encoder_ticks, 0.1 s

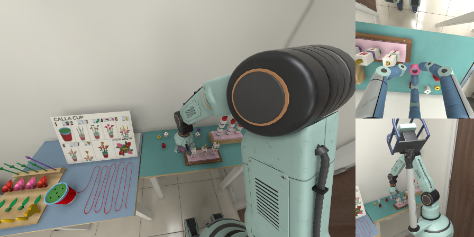R joints -17 19 118 -3 35 -47, 388 126 923, 0 1 -100, 40 92 1, 21, tips 0 -18 146, 16 9 146, -16 9 146. Torso joints 272. Base. Camera 53 199 1523, 69 -9 -72, -13 -99 0
1854,2263,3394,2010,2445,1518,21,0,-18,146,16,9,146,-16,9,146,272,0,0,2048

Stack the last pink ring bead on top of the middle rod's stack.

1937,2213,3410,2025,2480,1446,7,0,-14,144,11,6,144,-11,6,144,272,0,0,2048
